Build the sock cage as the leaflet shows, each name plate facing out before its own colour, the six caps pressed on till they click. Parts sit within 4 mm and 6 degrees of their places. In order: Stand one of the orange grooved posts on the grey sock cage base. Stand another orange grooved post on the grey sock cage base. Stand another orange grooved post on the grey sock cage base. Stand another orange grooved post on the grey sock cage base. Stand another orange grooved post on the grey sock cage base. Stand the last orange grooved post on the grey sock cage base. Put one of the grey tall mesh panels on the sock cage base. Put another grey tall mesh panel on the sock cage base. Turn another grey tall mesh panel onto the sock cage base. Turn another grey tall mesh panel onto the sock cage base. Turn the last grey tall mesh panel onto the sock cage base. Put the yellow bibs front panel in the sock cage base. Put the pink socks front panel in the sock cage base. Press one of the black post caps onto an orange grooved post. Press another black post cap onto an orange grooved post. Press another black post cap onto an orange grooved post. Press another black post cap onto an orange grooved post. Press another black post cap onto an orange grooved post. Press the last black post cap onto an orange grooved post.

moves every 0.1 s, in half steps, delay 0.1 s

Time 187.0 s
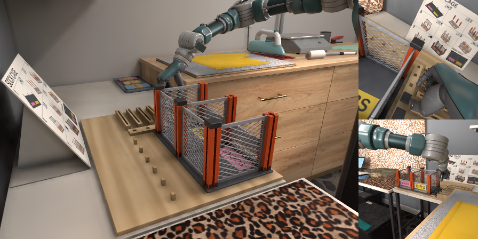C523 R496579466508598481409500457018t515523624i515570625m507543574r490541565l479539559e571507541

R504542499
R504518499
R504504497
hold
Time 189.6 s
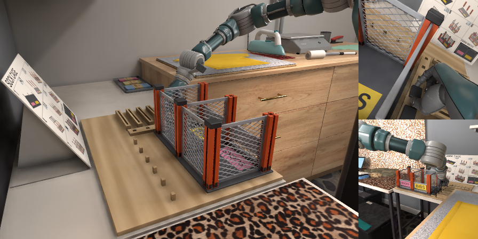C523 R496589465508598482409500458010t515529624i517565625m507544567r490540560l479540554e570512538

R504438499t505531487m500500497r500501497l500501498
R504416499
R502400502
R502394502m500501498r499501499l500501499
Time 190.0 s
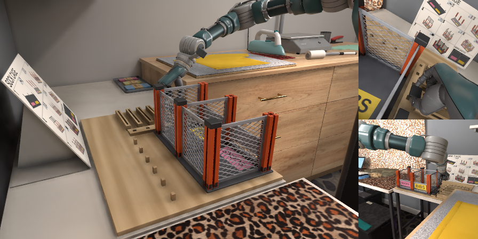C523 R496573465508598482409500458010t515529624i517565625m507544565r490541557l479541552e571505542

R500392502
R504396497
R519406479t505531487m500501499r500501499
R537422459e494480497
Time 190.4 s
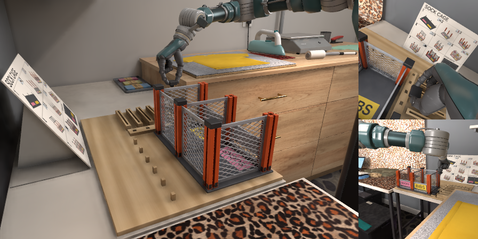C523 R497551464508598482409500458011t515529624i517565625m507545563r490542557l478541551e572500544

R554454436
R564484423
R569498416
R569500418
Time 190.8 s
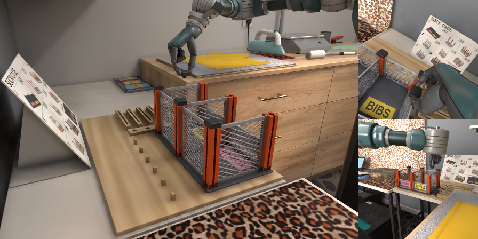C523 R510545449508598482409500458011t516529624i517565625m507545562r490543556l478541551e569500541

R569500418t506531487
R569500418
R569498416e469516450
R569498416
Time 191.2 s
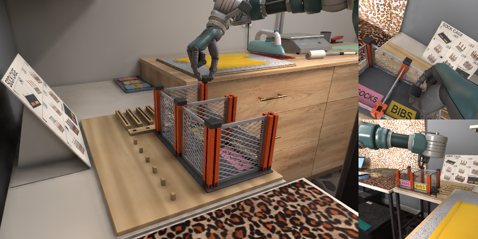C523 R525545431508598482409500458011t518529624i517565625m507545562r490543556l478541551e563504531

R567498418
R567500418
R569500418
R569500418
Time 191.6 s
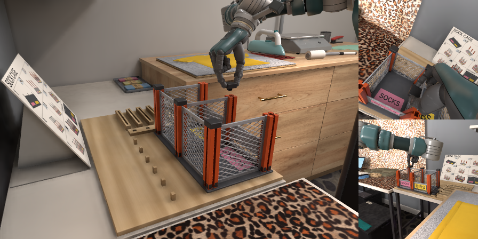C523 R539545413508598482409500458011t519529624i517565625m507545562r490543556l478541551e556510515

R567498418e480518412
R564500423e484512413
R555506434e492514424
R546514449e498516442
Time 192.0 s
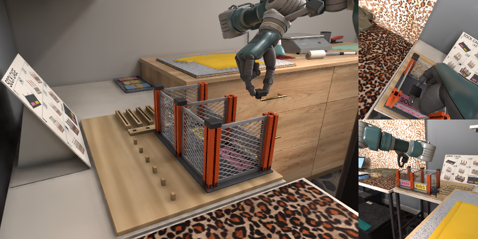C523 R552545396508598482409500458011t519529624i517565625m507545562r490543556l478541551e553513496

R530522468e502516467
R516528484
R507518493
R504506497
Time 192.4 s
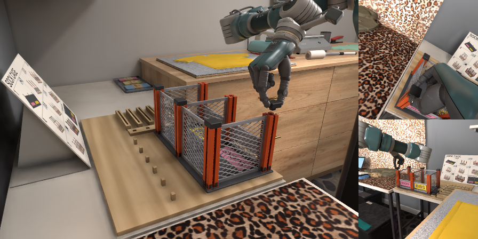C523 R556550392508598482409500458011t519529624i517565625m507545562r490543556l478541551e553516491

hold
hold
R502500500t502531487
R502504500506498503500
R500508500513496504500
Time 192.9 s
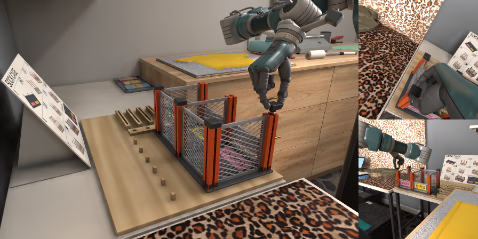C523 R556551392508598483409500458011t519529624i517565625m507545562r490543556l478541551e553516490

R500508500510496503500
R502510500
R502510500
R504510499
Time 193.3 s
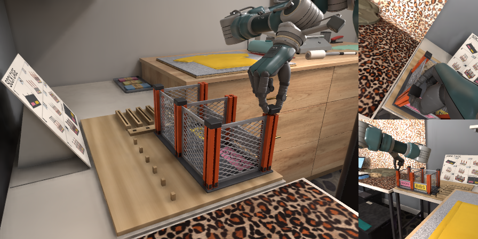C523 R556553392507599488410501456011t518529624i517565625m507545562r490543556l478541551e553516489

R504510499
R504512499
R502516500
R502520500502500500500
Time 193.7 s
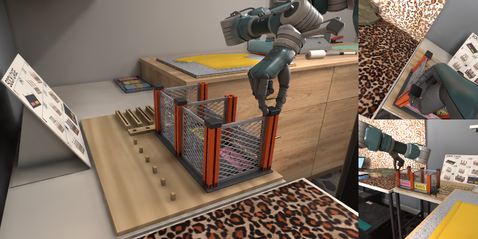C523 R556554392506599487410500456011t519529624i517565625m507545562r490543556l478541551e554517489

R504524499
R504528499
R502532502t500531488
R502500500500500500500
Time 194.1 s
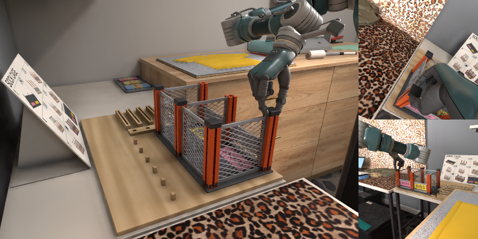C523 R556555391506599487410499456011t519529624i517565625m507545562r490543556l478541551e554518489

R502498502502500500500
hold
hold
hold
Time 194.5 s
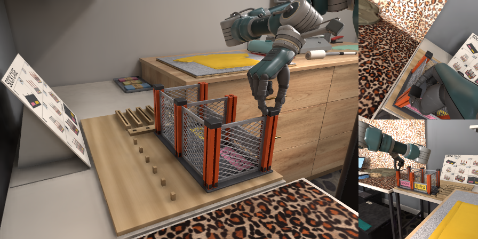C523 R556554392506599487410500456012t517528624i517565625m507545562r490543556l478541551e554517489

hold
R504500501502500500500t502524491i502477491
R505498503t500509498i500492498
R502496502t500499500i500501500
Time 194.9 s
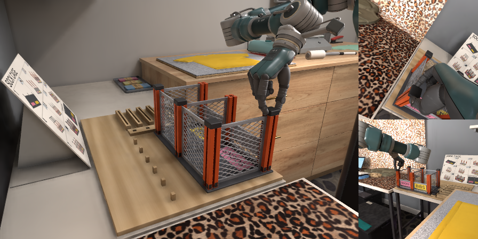C523 R556554392507599488410501456012t517528624i516565625m507545562r490543556l478541551e554517489

R502492502t500499500i501501500
R502480502t500498500i501501500
R499468506t500498500i501501500
R482466533t500498500i500502500m500500501r500500501
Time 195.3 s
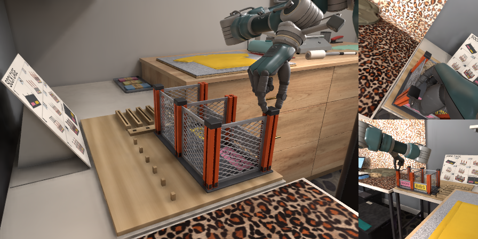C523 R555550393507599488410501456016t517526624i517567625m507545562r490543556l478541551e553516489

R464472561500502500500t499497500i499502500m500499505r500499504l500499504
R453482581i498501500m500499506l500499503e505476598
R449492588498500498500t498499500i498501500m500500506r500498506l501497504e515474607
R448496588m500500506r500499505l501499504
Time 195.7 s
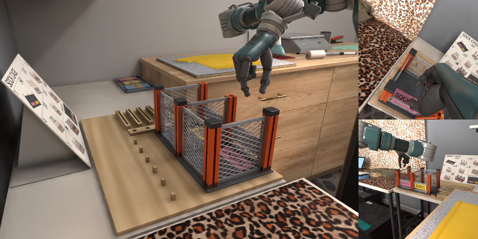C523 R545546409507599487410501457019t516523624i516569625m507544568r490541561l478540555e554511508

R448498588498500500500m500499505r500499505l501499504
R448500588r500500502
R448500588498502498500r500500502l500500502
R449498588m500500501
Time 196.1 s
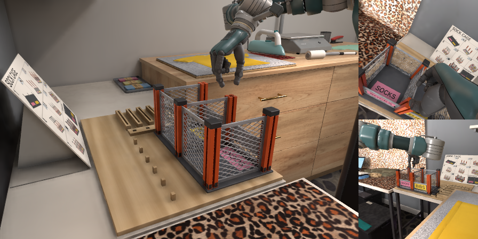C523 R533546428508599485410501457019t515523624i515570625m507543573r490540565l479539559e562506529

R450498590
R448498590498500500500
R448498588
R448498588498502500500
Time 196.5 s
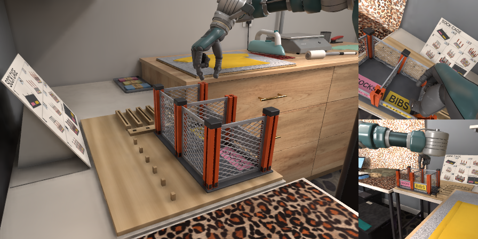C523 R521546448508598484410500457019t515523624i515570625m507543574r490540566l479539560e571499544

R448498588
R449504588498500498500
R453516581498500498500
R464548561
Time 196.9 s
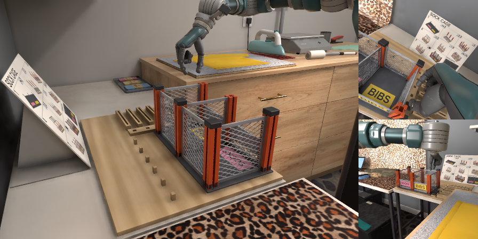C523 R510547467509598483409501458019t515523624i515570625m507543574r490540566l479539560e579495551

R479578537
R492596517
R501602504e488520487
R506602497e486524484
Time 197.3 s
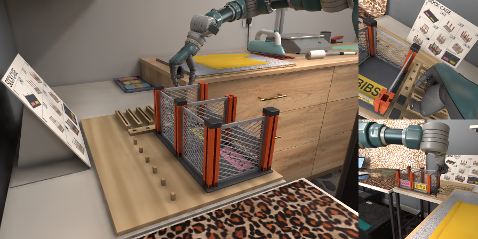C523 R506567472509598483409501458019t515523624i515570625m507543574r490540566l479539560e578498551

R503592495e485528482
R506572497
R504544499
R504520499
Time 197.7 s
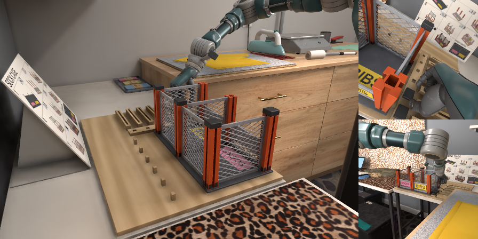C523 R507583472509598483409501458019t515523624i515570625m507543574r490540566l479539560e576503547

hold
hold
hold
R503512495
R503526492498502502500
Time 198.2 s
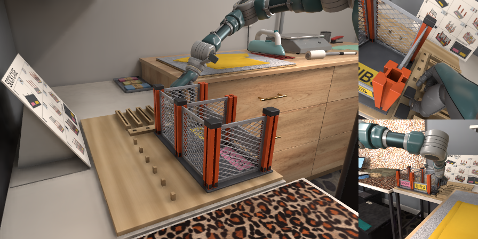C523 R507584472509598483409501458019t515523624i515570625m507543574r490540566l479539560e575504547

R503530490
R503526490498500500500
R503516494
hold
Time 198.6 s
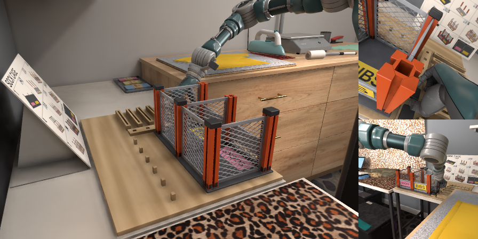C523 R507591470508598481409500458018t515524624i515570625m507543574r490540566l479539560e574507545

R504498499
hold
hold
Rt500498500
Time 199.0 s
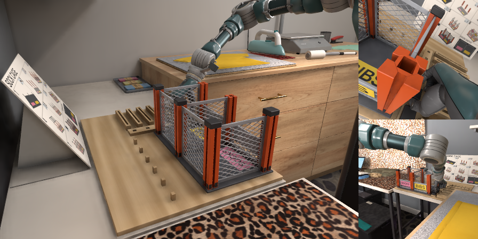C523 R507591470508598481409500458018t515524624i515570625m507543574r490540566l479539560e574507545

Rt500504500i500496500
hold
Ri500496500
Rt500499500i500501500
Rt501511497i502489497m500500499r500500499l500500499
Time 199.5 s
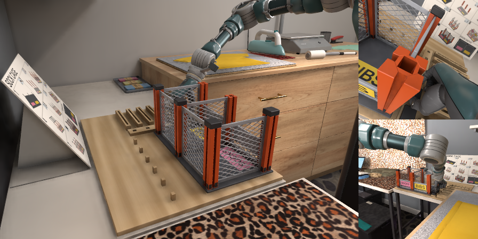C523 R507591470508598481409500458014t515526624i515568625m507543574r490540566l479539560e574507545

Rt502523492i503477492m500500497r500500497l501500497
Rt504532488i505469487
Rm500500497r500500497l501501497
Rt503531488m500500497r500500497l501501497
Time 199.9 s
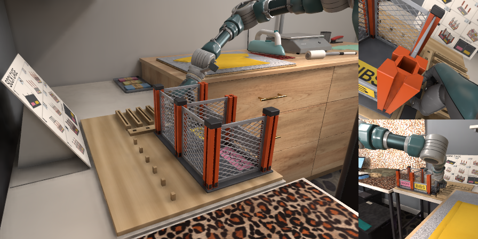C523 R507591470508598481409500458011t515529624i515565625m507543571r490540563l479539557e574507545

Rm500500497r500500497
R504490497m500500497r500500497l500500498
R504474499
R502448500m500500497r500501497l500500498
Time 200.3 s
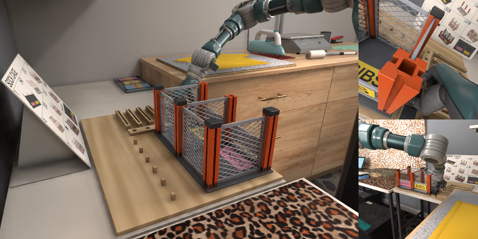C523 R507588470508598481409500458011t515529624i515565625m507544567r490540560l479540554e575506546

R502422502
R502402502m500500497r500501498l500501498
R502392502
R502390502m500501498r499501499
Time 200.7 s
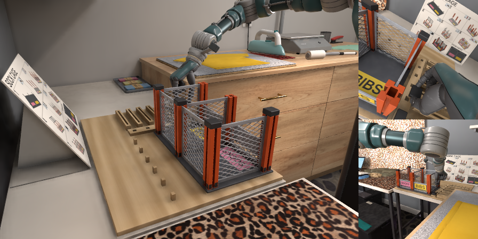C523 R507569470508598481409499458011t515529624i515565625m507544564r490541557l479541552e578498550

R504390501
R516400486
R535420459r500501499l500501499
R552448434
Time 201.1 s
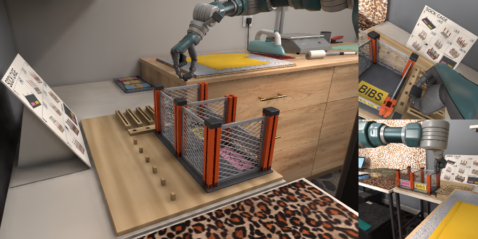C523 R510548467508598481409499458011t515529624i515565625m507545563r490542557l478541551e579494552

R562476419
R567494412
R569500412e467518466
R569500412
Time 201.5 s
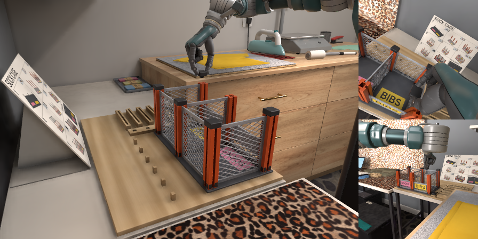C523 R524545449508598481409500458011t515529624i515565625m507545563r490543556l478542551e573498546

R569500412
R564504421
R554508434
R538518452
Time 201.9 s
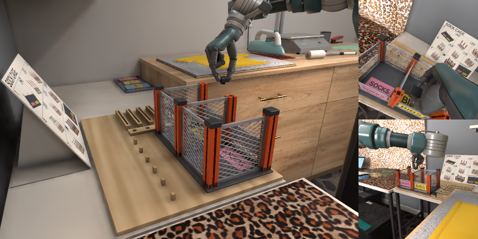C523 R537546432508598481409500458011t515529624i515565625m507545563r490543556l478542551e565504534

R524528470
R512526486
hold
hold
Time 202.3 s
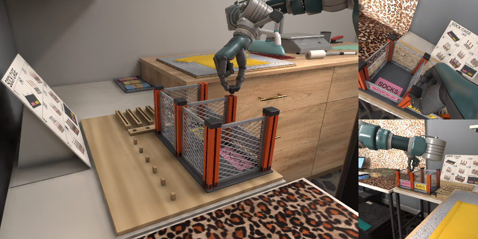C523 R540551428508598481409500458011t515529624i515565625m507545563r490543556l478542551e564508531

hold
R502500500
R500502498504502501500
R499506496506502501500
R501508496
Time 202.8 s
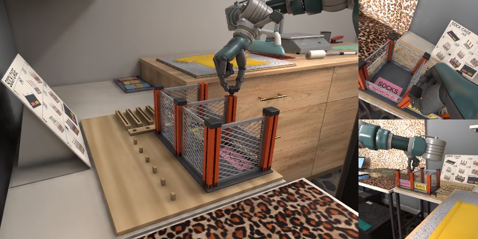C523 R539551428508598483409500459011t515529624i515565625m507545563r490543556l478542551e563508529

R502510500
R504510501500500502500
R504510499
R504510497
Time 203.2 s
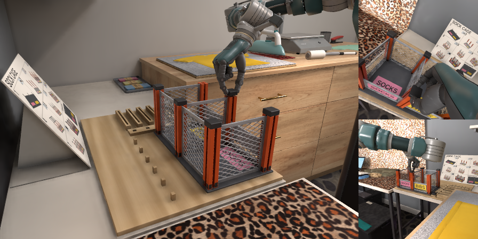C523 R539553428507598484409500459011t515529624i515565625m507545563r490543556l478542551e563509529

R502512500
R502516500
R502520500
R504524499e500500502
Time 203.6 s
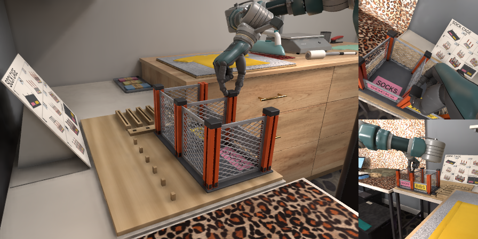C523 R539554427506598483409499459011t515529624i515565625m507545563r490543556l478542551e563510529

R504528501
R504532501
R502500498502500500500
R502500500502500498500
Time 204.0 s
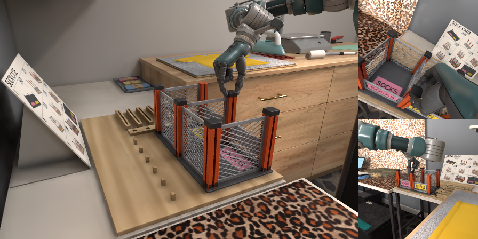C523 R539554428506598483409498459011t515529624i515566625m507545563r490543556l478542551e563509529

hold
hold
hold
hold
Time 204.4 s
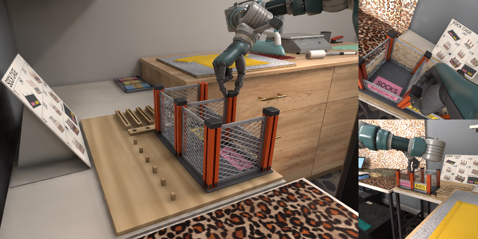C523 R539554427507598483409499459011t515529624i515566625m507545563r490543556l478542551e563509529

R504500501502500500500t502521493i504480493
R505496503t501505499i501495499
R504494501t500499500i500501500
R504492499t500499500i499501500
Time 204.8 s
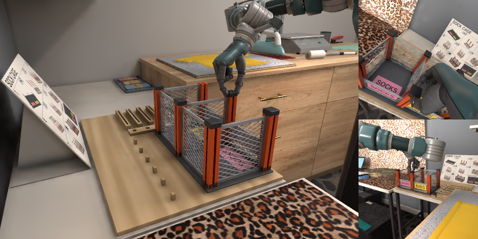C523 R539554428507598484409500459013t515528624i515567625m507545563r490543556l478542551e563508530

R502480500t500499500i500501500
R499468506t500498500i500502500
R488466532t500497500m500500501
R476472560500500498500t500496500m500499505r500498503l500499501
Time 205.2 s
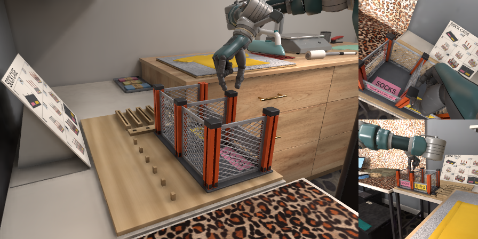C523 R538548431507598484409500459016t515526624i515569625m507545563r490543556l478542551e564506532

R467480579m500499506r500498506l501498505
R462492588t500499500m499500506r500499505l500498504
R462498590m499500506r500500503l501499506
R462500590m500500502r500500502
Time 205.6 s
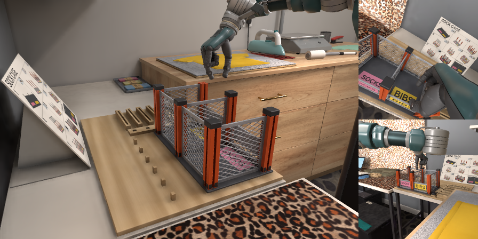C523 R529546449508598483409500459019t515523624i515570625m506544570r490541561l478539555e574498547

R462498590498500498500m500500502r500500502l501500504
R462500588m500500502r500500502l500500502
R463510586r500500502
R468528579500498500500m500500502r500500502
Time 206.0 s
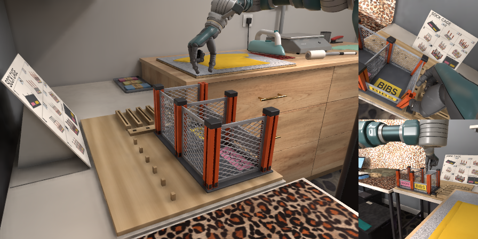C523 R521547469509598482409501459019t515523624i515570625m506543573r490541564l478539559e585490556

R479556555
R490582528
R497596508
R502598500
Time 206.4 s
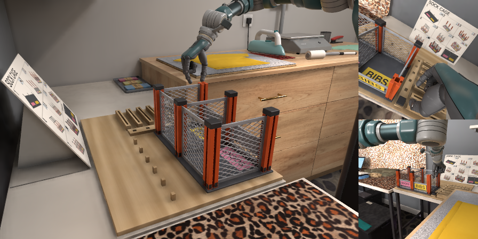C523 R517563477509598482409501458019t515523624i515570625m506543574r490541565l478539559e585491557

R506596497
R506588497
R506566499
R506540499
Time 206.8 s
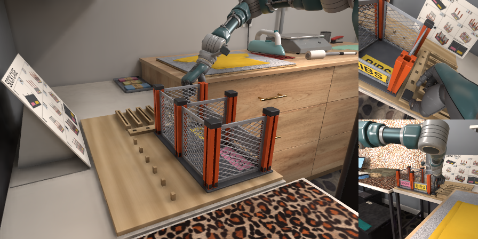C523 R517582477509598482409501458019t515523624i515570625m506543574r490541565l478539559e582497554

R504518497
hold
hold
hold
R502510498
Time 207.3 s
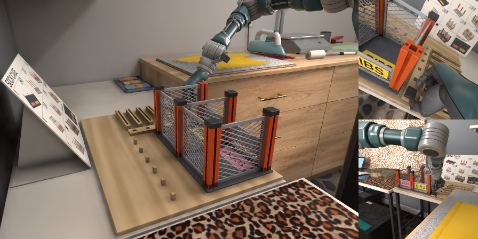C523 R518585477509598482409501458019t515523624i515570625m506543574r490541565l478539559e581498553

R501522494498500502500
R503528490e488508489
R503526490e488512487
R501514494
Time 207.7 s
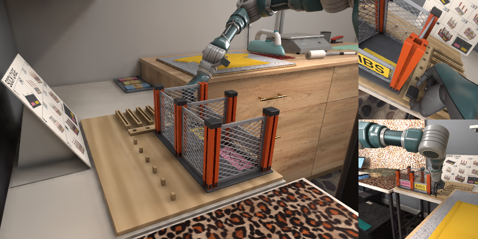C523 R517589475508598482409500458019t515523624i515570625m506543574r490541565l478539559e579501551

hold
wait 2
Rt500502500i500498500
Rt500504500i500496500
hold
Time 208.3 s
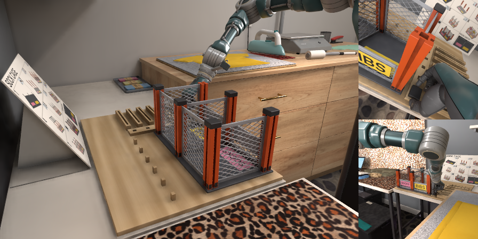C523 R517591475508598482409500458017t515524624i515570625m506543574r490541565l478539559e579501551

Rt500503500i500496500
Rt500499500i500501500
Rt501511497i502489497m500500499r500500499l501500499
Rt502523493i503477492m500500497r500500497l501500497
